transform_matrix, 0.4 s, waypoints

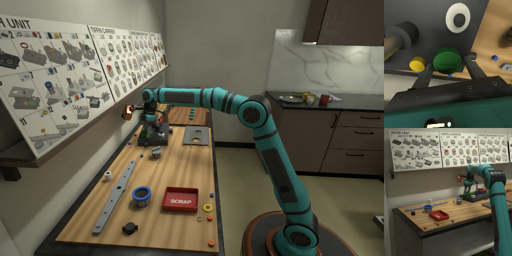R 849 -371 77, 18 8 -98, -41 91 0, 75. Camera 575 646 579, 1 -91 -42, -100 -2 2
matrix: -0.895 -0.409 0.179 0.849 -0.401 0.913 0.078 -0.371 -0.195 -0.002 -0.981 0.077; gripper: 0.075

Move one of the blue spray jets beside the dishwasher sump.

matrix: -0.900 -0.401 0.173 0.848 -0.394 0.916 0.074 -0.371 -0.188 -0.002 -0.982 0.100
